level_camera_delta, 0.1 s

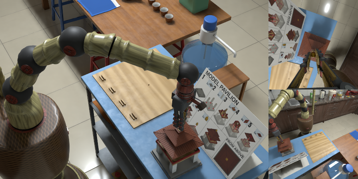R 177 1240 963, 0 100 0, -63 0 -78, 17. Camera 1507, -1 73 68, 100 1 0

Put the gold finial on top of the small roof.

R500505500500501499492
